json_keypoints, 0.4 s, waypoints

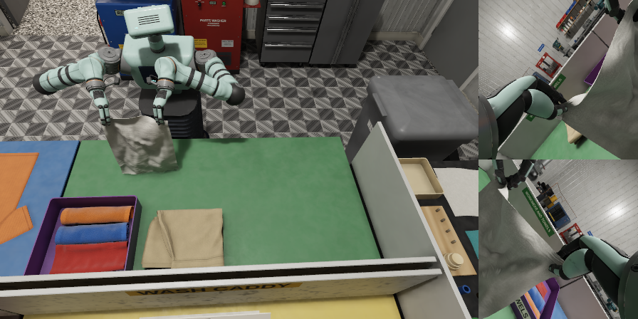R 561 -118 1147, 46 2 -89, 82 37 43, 0, tips 14 35 103, 18 46 105, 3 47 104. L 553 77 1146, 42 1 -91, -90 11 -42, 0, tips 14 -35 103, 18 -47 106, 4 -44 105. Base. Camera 1296 312 1953, -58 5 -81, 2 100 5
{"right": {"points": [506.2, -120.8, 1254.1, 552.6, -122.1, 1143.0, 569.1, -114.7, 1151.6], "thumb": [13.5, 35.0, 103.2], "index": [18.0, 46.1, 104.9], "middle": [3.4, 46.9, 104.4]}, "left": {"points": [501.6, 76.7, 1255.1, 543.6, 78.4, 1142.2, 561.6, 76.1, 1150.7], "thumb": [13.6, -35.5, 103.4], "index": [18.5, -46.6, 105.6], "middle": [3.5, -44.4, 104.8]}, "base": [0.0, 0.0, 0.000]}

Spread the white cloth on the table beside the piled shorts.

{"right": {"points": [515.1, -93.3, 1295.3, 565.6, -94.0, 1185.9, 582.4, -88.5, 1195.5], "thumb": [14.1, 42.3, 100.5], "index": [17.4, 40.3, 102.8], "middle": [3.4, 45.5, 103.8]}, "left": {"points": [512.9, 107.7, 1297.7, 560.8, 108.9, 1187.2, 578.3, 106.9, 1196.6], "thumb": [13.7, -44.3, 100.0], "index": [17.4, -38.4, 102.3], "middle": [4.1, -41.5, 103.1]}, "base": [0.0, -0.1, 0.000]}
